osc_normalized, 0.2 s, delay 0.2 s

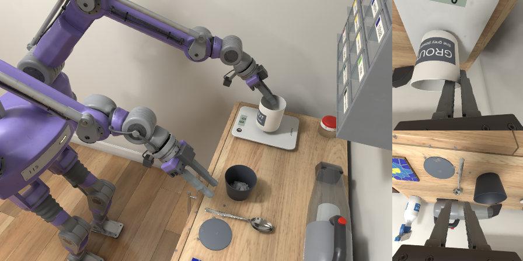R 624 -43 918, 73 0 -68, 0 100 0, 24. L 716 367 917, 64 17 -75, -26 96 -1, 9. Camera 725 -440 1527, -24 67 -70, 94 34 0

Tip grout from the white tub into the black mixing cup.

[0.034, 0.006, -0.040, -0.003, -0.029, 0.000, 0.40, -0.002, -0.001, -0.039, 0.000, 0.000, 0.000, 0.17]
